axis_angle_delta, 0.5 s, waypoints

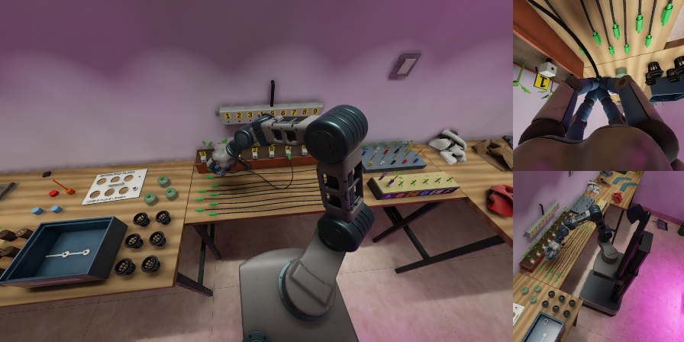R 530 266 164, 24 57 -78, -42 79 44, 0, tips 0 -12 160, 14 0 160, 0 5 157, -10 0 158. Base. Head -8 50. Camera 16 152 726, 64 -9 -77, -14 -99 0

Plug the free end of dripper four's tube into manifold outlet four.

position: -0.8 -6.4 3.7; rotation: -0.04 0.02 -1.00 21.2; thumb: 0.0 4.5 -3.9; index: -5.8 0.0 -6.4; middle: 0.0 -4.9 -5.9; ring: 5.3 0.0 -6.0
base: 0.0 0.0 0.0
head: -0.7 -0.8
